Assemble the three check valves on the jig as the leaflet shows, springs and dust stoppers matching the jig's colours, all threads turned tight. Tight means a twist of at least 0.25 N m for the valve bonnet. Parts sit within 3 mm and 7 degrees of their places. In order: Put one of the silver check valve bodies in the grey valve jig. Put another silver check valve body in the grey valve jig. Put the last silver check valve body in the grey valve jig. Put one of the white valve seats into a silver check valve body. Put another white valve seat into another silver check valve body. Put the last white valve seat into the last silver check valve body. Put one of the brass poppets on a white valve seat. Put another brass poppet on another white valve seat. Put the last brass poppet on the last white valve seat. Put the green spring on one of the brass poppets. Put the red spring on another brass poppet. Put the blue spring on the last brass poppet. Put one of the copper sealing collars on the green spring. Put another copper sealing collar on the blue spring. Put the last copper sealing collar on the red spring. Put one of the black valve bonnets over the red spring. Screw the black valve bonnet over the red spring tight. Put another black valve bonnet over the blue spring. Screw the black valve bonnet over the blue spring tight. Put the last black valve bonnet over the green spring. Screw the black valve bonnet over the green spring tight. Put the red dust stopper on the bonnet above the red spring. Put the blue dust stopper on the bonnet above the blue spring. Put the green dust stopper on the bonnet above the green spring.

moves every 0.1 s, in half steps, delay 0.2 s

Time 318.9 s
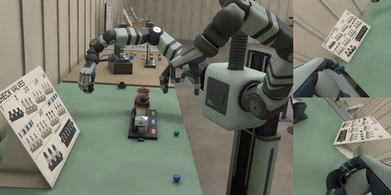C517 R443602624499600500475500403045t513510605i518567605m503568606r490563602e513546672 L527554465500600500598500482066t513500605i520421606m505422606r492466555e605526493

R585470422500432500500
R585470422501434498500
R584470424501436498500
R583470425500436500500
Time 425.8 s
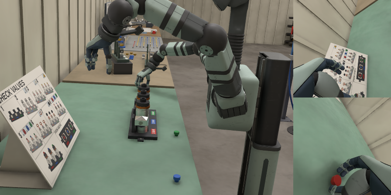C517 R501629738499600499412498453031t513518605i520561606m506561605r492534556e577563712 L468554513500600500576500435066t513500605i520421606m505422606r492466555e549526499

Rt500505500i500494500m500495500
Rt500504500i500494500m500495500
Rt500504500i500494500m500495500
Rt500499500i500499500m500495500
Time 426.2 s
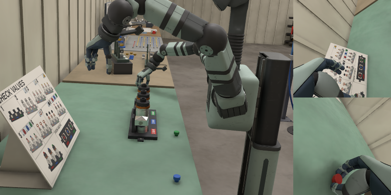C517 R501629738499600499412498453019t513524605i520554606m506556605r492534556e577563712 L468554513500600500576500435066t513500605i520421606m505422606r492466555e549526499

Rt500504499i499497499m500499500
Rt501509497i499496498m500499498r500500498
Rt501508498m500500499
Rt500506498i500497499r500500497
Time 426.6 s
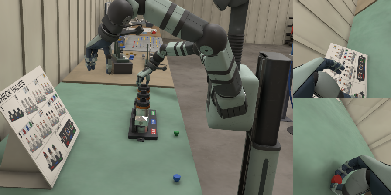C517 R501629737499600499412498453017t513523605i520552606m506553606r492534555e577563712 L468554513500600500576500435066t513500605i520421606m505422606r492466555e549526499

Rt500505499
Ri499496499m499498499r500500498
Rt501505499r500501498
hold
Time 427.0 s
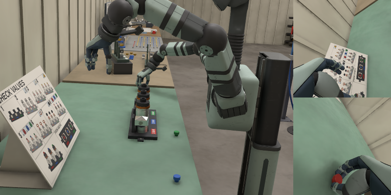C517 R501629738499600499412498453016t512525604i521553606m506554605r492534552e577563712 L468554513500600500576500435066t513500605i520421606m505422606r492466555e549526499

R503494499t501506499
R503480499r500500499
R501460494
R491434476e499476493
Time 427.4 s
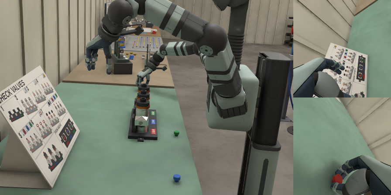C517 R501628738499600499412498453016t512524604i520552606m505554605r492535551e577562712 L468554514500600500576500435066t513500605i520421606m505422606r492466555e549526499

R483414455
R474414436t501507498m500498499
R465422421r500501499
R462432413i499495499
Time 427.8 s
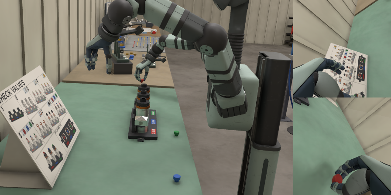C517 R498613731498600499412498453016t512525605i520552606m505554605r492535550e578557710 L468554514500600500576500435066t513500605i520421606m505422606r492466555e549526498

R461438411
R458440407
R459442405500500500500
R459444405
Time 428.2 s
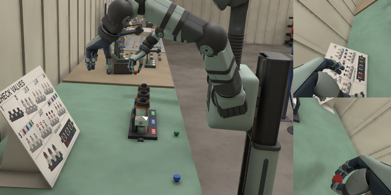C517 R489599712499600499412499453016t513525604i520552606m505554605r492536549e576549706 L468554513500600500576500435066t513500605i520421606m505422606r492466555e549526498

R458446407
R457448409500500500500
R462450413
R472460435
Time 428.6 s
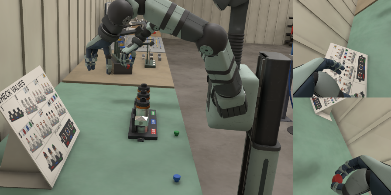C517 R479587692499600500412499453016t513525604i520552606m505554605r492536549e570541700 L468554513500600500576500435066t513500605i520421606m505422606r492466555e549526498

R483474460e475492478
R493488482e483500490
hold
R504498500
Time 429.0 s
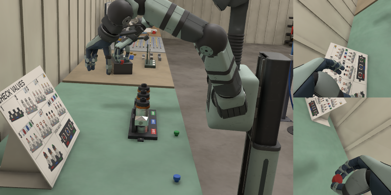C517 R473580679500600500412500453016t513525604i520552606m505554605r492536549e564536693 L468554513500600500576500435066t513500605i520421606m505422606r492466555e549526498

hold
hold
hold
hold
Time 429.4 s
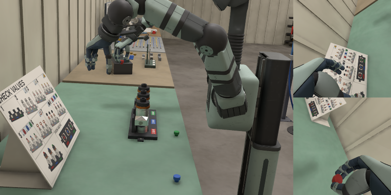C517 R473580679499600500412499453016t513525604i520552606m505554605r492536549e564536693 L468554513500600500576500435066t513500605i520421606m505422606r492466555e549526498

R501500503
R503500503
hold
hold
hold
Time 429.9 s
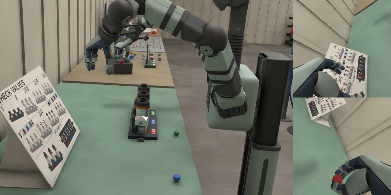C517 R473580680499600500412499453016t513525604i520552606m505554605r492536549e564536693 L468554513500600500576500435066t513500605i520421606m505422606r492466555e549526498

B499502500
B497508500
B494516500
B490525500
B487534500
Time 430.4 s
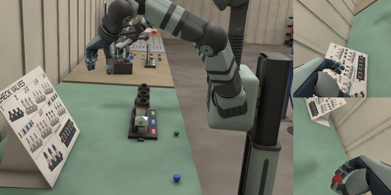C517 R473580679500600499412499453016t513525604i520552606m505554605r492536549e564536691 L468554513500600499576499435066t513500605i520421606m505422606r492466555e550526497

B484541500
B481547500
B479552499
B478557499
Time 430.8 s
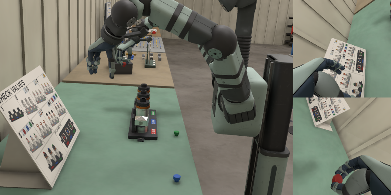C517 R478580664499600499412499453016t513525604i520552606m505554605r492536549e568536677 L472554497500600500576500435066t513500605i520421606m505422606r492466555e554526482

B476560500
B475562500
B475564500
B475563499
